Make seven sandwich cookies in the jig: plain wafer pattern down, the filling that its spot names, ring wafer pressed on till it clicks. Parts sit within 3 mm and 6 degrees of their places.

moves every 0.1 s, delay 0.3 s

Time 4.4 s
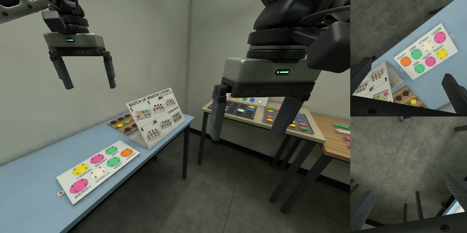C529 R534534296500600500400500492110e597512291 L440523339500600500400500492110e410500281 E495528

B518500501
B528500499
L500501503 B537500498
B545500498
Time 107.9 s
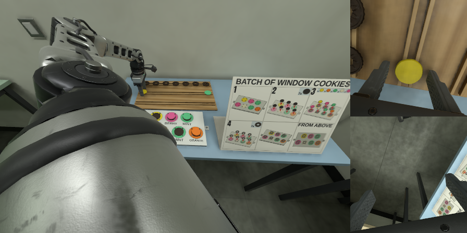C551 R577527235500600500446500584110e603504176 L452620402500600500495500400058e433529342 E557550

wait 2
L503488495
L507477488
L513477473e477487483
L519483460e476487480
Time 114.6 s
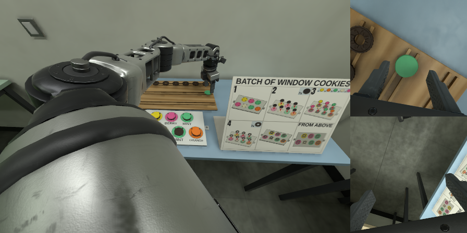C551 R577526235500600500446500584110e603504176 L552613399518598505530499405058e488543350 E557550

hold
L499507501
L499512501
L500512500
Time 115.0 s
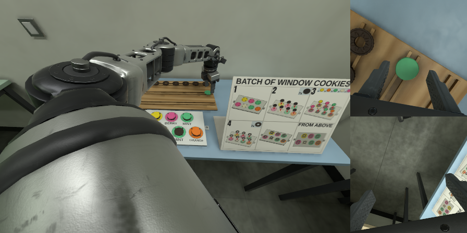C551 R577526235500600500446500584110e603504176 L552613399518598505530499404058e489543350 E557550

L500509500
L501507500
L501504500
L500502500
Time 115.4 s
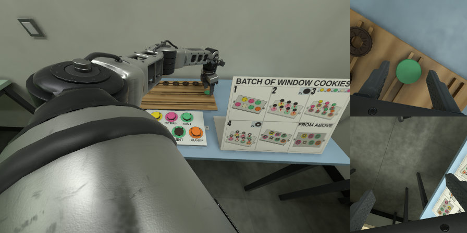C551 R577526235500600500446500584110e603504176 L552617400518598505530500405058e490545349 E557550

hold
hold
L500500500500499500480
hold
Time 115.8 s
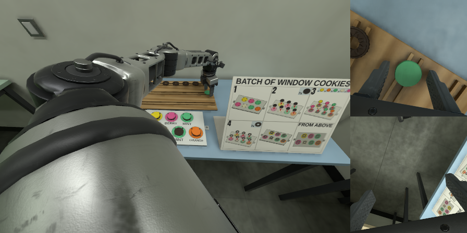C551 R577526235500600500446500584110e603504176 L552619400518598505530500404058e491546349 E557550

hold
hold
hold
hold
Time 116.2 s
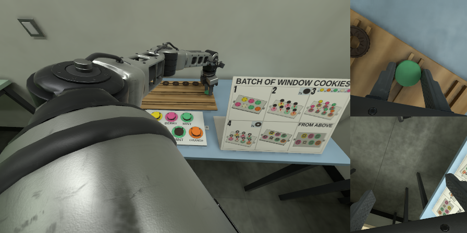C551 R577526235500600500446500584110e603504176 L552619400518598505530500405039e491546349 E557550

L498489496
L494479490500501500500
L486479480501502500500
L479484469500504500500
L475490462499505500500
L472497458499506500500
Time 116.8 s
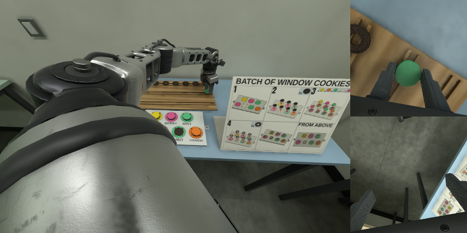C551 R577526235500600500446500584110e603504176 L551614398518598505530500405039e486544351 E557550

L471500456499506500500
L472501456499506500500
L472501456500506500500
L472501456499506501500
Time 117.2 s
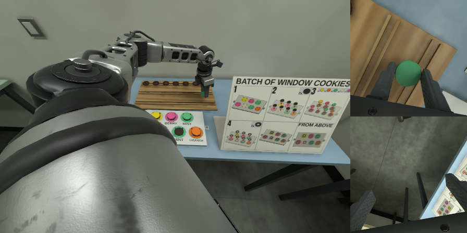C551 R577526235500600500446500584110e603504176 L540610382519598505523501403039e465539352 E557550

L472501456499506501500
L472501457499506500500
L471501457499506500500
L472501457499506500500
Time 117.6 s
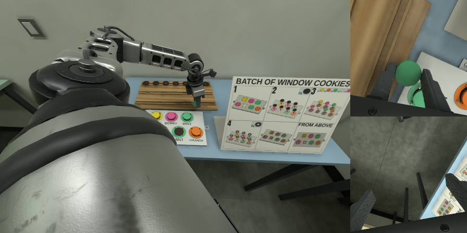C551 R577526235500600500446500584110e603504176 L528610363519598503514501401039e449535350 E557550

L473503458500506500500
L474505460500506500500
L480509468499505500500
L487513479499505500500
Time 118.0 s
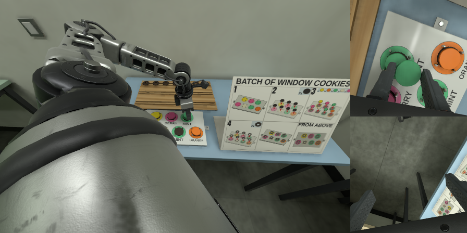C551 R577526235500600500446500584110e603504176 L515610344519598501505500400039e437530345 E557550

L493511490499504501500
hold
hold
hold
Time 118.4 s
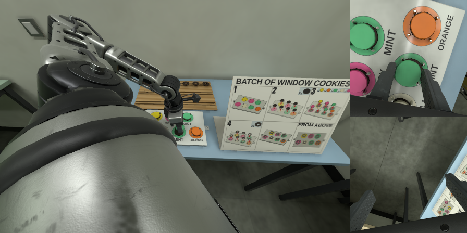C551 R577526235500600500446500584110e603504176 L506614330520598500497500400039e432528342 E557550

L500505499
L500509499
L500508500
L501506500
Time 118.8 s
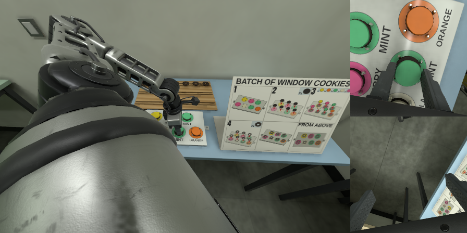C551 R577526235500600500446500584110e603504176 L506615329519598499496500400039e432528342 E557550

L500504500
L500503500
hold
hold
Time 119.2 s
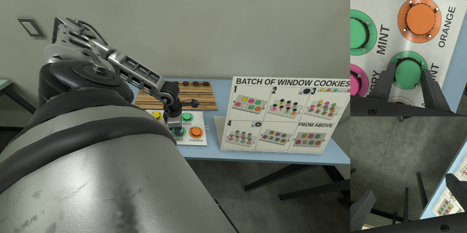C551 R577526235500600500446500584110e603504176 L506618329519598499496500400039e434529343 E557550

L500500500500500500518
hold
hold
hold
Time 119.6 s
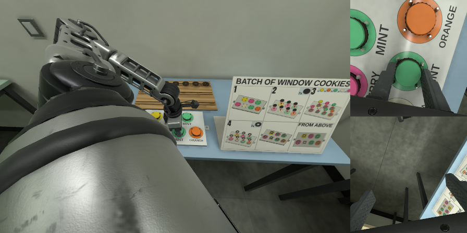C551 R577526235500600500446500584110e603504176 L506619329519598499496500400039e434529343 E557550

hold
hold
L500492503
L500483507500499500500
L500480518500492500500
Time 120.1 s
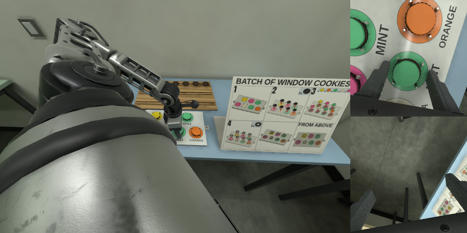C551 R577526235500600500446500584110e603504176 L506619329519598499496500400057e434529343 E557550

L499483530500485500500
L499489538500482500500
L499494541500481500500
L498498542500481500500
